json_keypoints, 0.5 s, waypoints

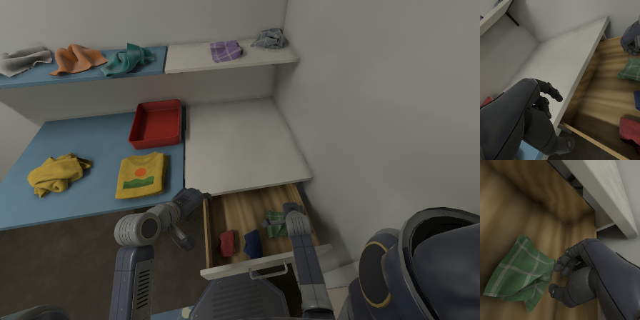R 344 -270 652, -9 -15 -98, 97 -25 -5, 21, tips 15 29 124, 21 65 125, 4 65 125, -13 65 122, -28 67 109. L 370 69 843, 14 -11 -98, -76 63 -18, 42, tips 12 -8 125, 21 -88 125, 6 -44 68, -10 -41 61, -21 -40 55. Base. Head -10 52. Camera 105 -22 1426, 61 -10 -79, -17 -98 -1
{"right": {"points": [355.2, -251.0, 770.4, 324.3, -264.4, 653.4, 364.0, -274.9, 651.3], "thumb": [15.3, 29.0, 124.2], "index": [21.0, 65.1, 125.3], "middle": [3.6, 65.2, 125.5], "ring": [-12.8, 64.7, 121.8], "little": [-27.6, 67.2, 108.9]}, "left": {"points": [353.4, 82.1, 961.5, 346.3, 88.3, 837.9, 393.4, 49.0, 848.9], "thumb": [11.9, -8.4, 124.5], "index": [21.0, -87.6, 125.3], "middle": [6.4, -43.7, 68.2], "ring": [-10.0, -41.1, 61.0], "little": [-21.4, -39.8, 55.4]}, "base": [0.0, 0.0, 0.000], "head": [-0.174, 0.906]}

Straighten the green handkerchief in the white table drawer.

{"right": {"points": [355.4, -251.1, 770.5, 327.7, -265.3, 653.4, 360.9, -274.1, 651.6], "thumb": [15.2, 31.8, 124.2], "index": [21.0, 84.0, 125.4], "middle": [5.7, 37.1, 108.1], "ring": [-9.9, 36.2, 106.8], "little": [-20.5, 41.6, 99.9]}, "left": {"points": [353.5, 82.0, 961.5, 346.4, 88.3, 837.9, 393.5, 49.1, 848.9], "thumb": [11.5, -8.5, 124.5], "index": [21.1, -87.8, 125.3], "middle": [6.4, -43.7, 68.3], "ring": [-10.5, -41.3, 61.1], "little": [-21.0, -39.8, 55.5]}, "base": [-0.1, 0.0, 0.000]}
